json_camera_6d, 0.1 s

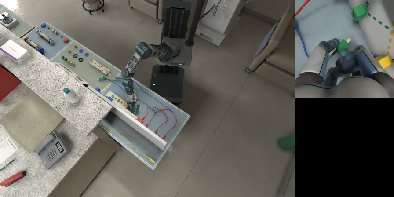R -118 87 1502, 16 82 55, -93 -6 37, 9, tips 0 -32 167, -17 0 125, 0 -4 144, 23 0 95. Base. Camera 2247, -3 -41 -91
{"arm": {"position": [-0.118, 0.087, 1.502], "rotation": [-0.337, 0.568, -0.751, -0.928, -0.064, 0.368], "gripper": 0.009, "thumb": [0.000, -0.032, 0.167], "index": [-0.017, 0.000, 0.125], "middle": [0.000, -0.004, 0.144], "ring": [0.023, 0.000, 0.095]}, "base": [0.000, 0.000, 0.000]}

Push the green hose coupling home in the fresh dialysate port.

{"arm": {"position": [-0.124, 0.094, 1.500], "rotation": [-0.469, 0.519, -0.714, -0.880, -0.209, 0.426], "gripper": 0.000, "thumb": [0.000, -0.016, 0.162], "index": [-0.020, 0.000, 0.121], "middle": [0.000, -0.019, 0.131], "ring": [0.023, 0.000, 0.099]}, "base": [0.000, 0.000, 0.000]}
